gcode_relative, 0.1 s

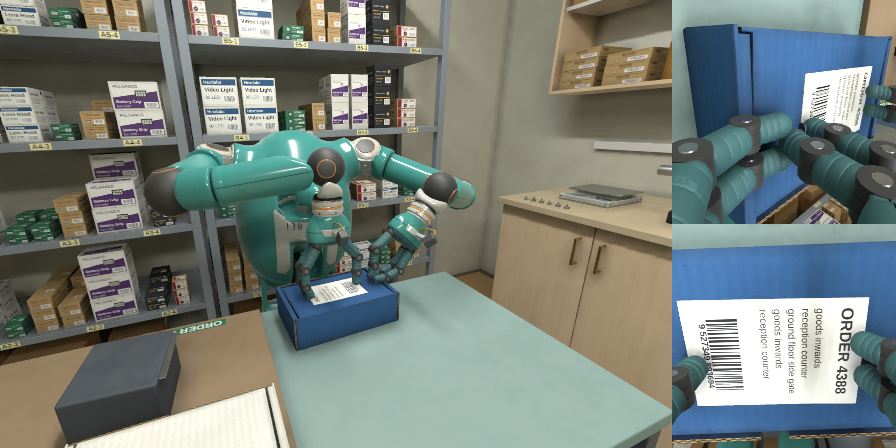R 468 -50 80, 5 -1 -100, 6 -100 1, 91, tips 0 -57 146, 12 49 148, -12 52 148. L 468 50 83, 5 -71 -71, 0 -71 71, 0, tips 0 6 145, 12 -4 145, -12 -2 145. Base. Camera 1022 -242 392, -89 33 -30, 36 93 -3

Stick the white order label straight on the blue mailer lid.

T1 G91 G1 X-0.4 Y0.2 Z7.4 A0.0 B0.0 C0.0 S101.9
T1 M100 (thumb) 0.0 -4.9 -0.9
T1 M100 (index) 0.0 3.8 -0.5
T1 M100 (middle) 0.0 3.8 -0.5
T2 G91 G1 X0.0 Y0.0 Z0.0 A0.0 B0.0 C0.0 S0.2
